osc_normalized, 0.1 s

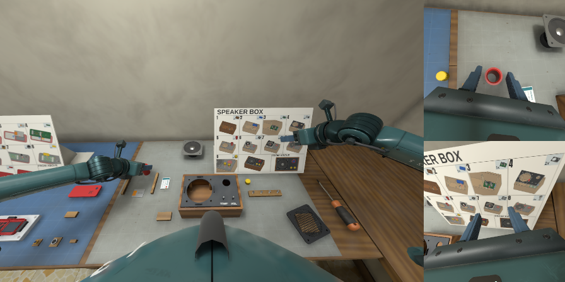R 509 -299 217, 67 20 -72, 26 -96 -2, 58. L 499 308 55, 62 -16 -77, -24 -97 1, 54. Base. Head 0 43. Camera 112 0 570, 73 0 -68, 0 -100 0

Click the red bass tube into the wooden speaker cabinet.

[0.000, 0.000, 0.000, 0.000, 0.000, 0.000, -0.06, -0.003, 0.000, 0.003, 0.000, 0.000, 0.000, 0.02, 0.000, 0.000, 0.000, 0.000, 0.000]
